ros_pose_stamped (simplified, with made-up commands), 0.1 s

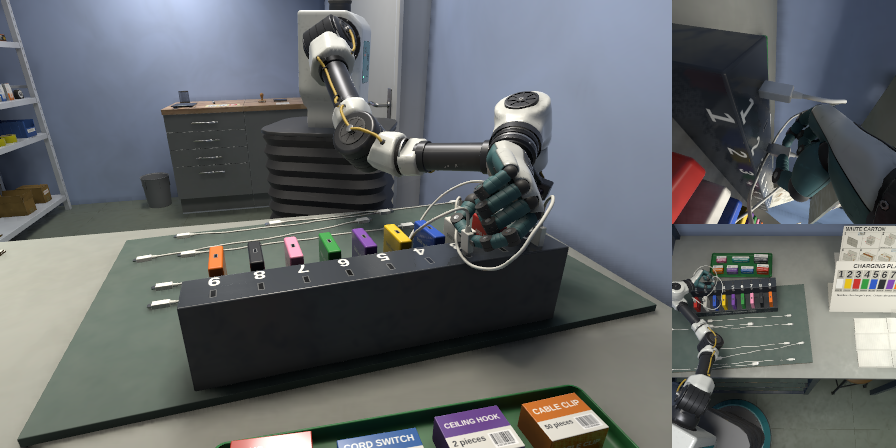R 349 -741 143, -70 -46 -55, 53 -85 4, 4, tips 17 34 107, 18 60 109, 6 45 63, -10 43 56, -22 42 51. Base. Camera 320 -1191 347, -25 89 -39, 96 27 -2
pose: {position: {x: 0.3490, y: -0.7407, z: 0.1433}, orientation: {x: 0.849, y: 0.231, z: -0.451, w: 0.148}}
gripper: {position: 0.0038}
thumb: {thumb_x: 0.0173, thumb_y: 0.0336, thumb_z: 0.1068}
index: {index_x: 0.0180, index_y: 0.0598, index_z: 0.1088}
middle: {middle_x: 0.0063, middle_y: 0.0449, middle_z: 0.0627}
ring: {ring_x: -0.0099, ring_y: 0.0428, ring_z: 0.0558}
little: {little_x: -0.0218, little_y: 0.0419, little_z: 0.0506}
base: {forward: 0.0000, left: 0.0000, turn_left: 0.000}

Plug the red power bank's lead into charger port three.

pose: {position: {x: 0.3480, y: -0.7403, z: 0.1365}, orientation: {x: 0.849, y: 0.233, z: -0.452, w: 0.144}}
gripper: {position: 0.0000}
thumb: {thumb_x: 0.0206, thumb_y: 0.0569, thumb_z: 0.0914}
index: {index_x: 0.0235, index_y: 0.0365, index_z: 0.0908}
middle: {middle_x: 0.0063, middle_y: 0.0449, middle_z: 0.0626}
ring: {ring_x: -0.0100, ring_y: 0.0429, ring_z: 0.0556}
little: {little_x: -0.0215, little_y: 0.0415, little_z: 0.0510}
base: {forward: 0.0001, left: 0.0000, turn_left: 0.000}
